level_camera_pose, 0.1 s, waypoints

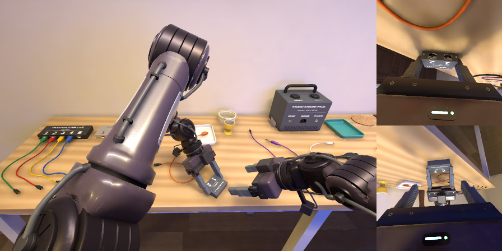R 155 441 374, -58 66 48, -64 0 -77, 94. L 84 527 431, 50 77 -41, 63 0 78, 70. Camera 1386, 0 56 83, 100 0 0
R539610343442566548436500423094 L521632358550577459563500578070

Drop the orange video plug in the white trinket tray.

R539610344441566547437500422094 L521630358549577459563501578060
